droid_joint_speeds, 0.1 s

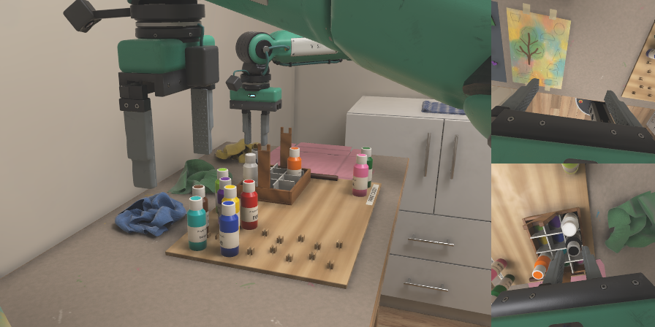R joints 115 34 -107 85 -69 89 -42, 648 -198 959, 0 0 -100, 100 0 0, 30. L joints 152 57 -130 96 121 -102 31, 509 408 1100, 0 0 -100, 0 -100 0, 110. Torso joints 464. Base. Camera 264 827 1242, 35 -89 -30, -93 -37 -1

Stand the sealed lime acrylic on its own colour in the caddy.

[-0.07, -0.34, 0.08, -0.19, 0.03, -0.01, 0.16, 0.73, 0.00, 0.00, 0.00, 0.00, 0.00, 0.00, 0.00, 0.00, 0.000, 0.000, 0.000, 0.00]
